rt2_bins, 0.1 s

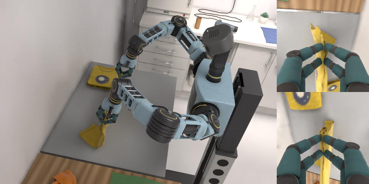R 502 -183 210, 29 0 -96, -96 0 -29, 0, tips 19 -10 129, 19 7 128, -19 8 129, -19 -8 129. L 499 177 210, 29 1 -96, 96 1 29, 0, tips 18 10 129, 19 -6 128, -19 -8 129, -19 8 129. Base. Camera 274 1063 1152, 8 -76 -64, -98 -18 10

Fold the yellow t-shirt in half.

0 123 128 124 128 130 128 255 128 128 128 128 128 128 128 128 128 128 128 128 122 128 123 128 130 128 255 128 128 128 128 128 128 128 128 128 128 128 128 128 128 128
